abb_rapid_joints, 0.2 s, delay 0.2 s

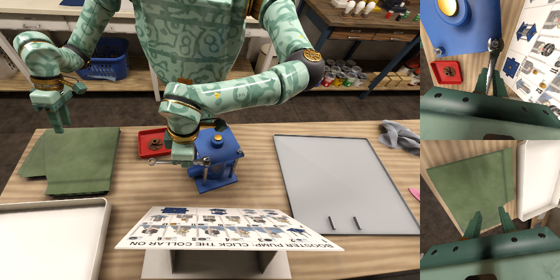R joints 22 35 -9 122 160 142 -134, 446 -316 171, 34 -2 -94, 91 25 32, 38. L joints 87 20 -88 83 117 -108 16, 508 80 190, 0 0 -100, 99 15 0, 13. Torso joints 389. Base. Camera 770 148 660, -59 -2 -81, -14 99 8
T_ROB_R: MoveAbsJ [22.1,34.8,-8.6,122.3,159.7,141.6,-134.2], vmax, fine, tool0;
T_ROB_R: g_MoveTo 38.1;
T_ROB_L: MoveAbsJ [86.9,20.4,-87.6,83.3,117.1,-107.7,15.9], vmax, fine, tool0;
T_ROB_L: g_MoveTo 13.3;
Set_torso [389.0];
Set_base [0.0,0.0,0.0];

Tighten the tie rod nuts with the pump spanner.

T_ROB_R: MoveAbsJ [22.1,34.9,-8.6,122.6,159.6,141.8,-134.1], vmax, fine, tool0;
T_ROB_L: MoveAbsJ [85.7,21.9,-86.2,88.0,117.5,-109.8,5.3], vmax, fine, tool0;
T_ROB_L: g_MoveTo 0.2;
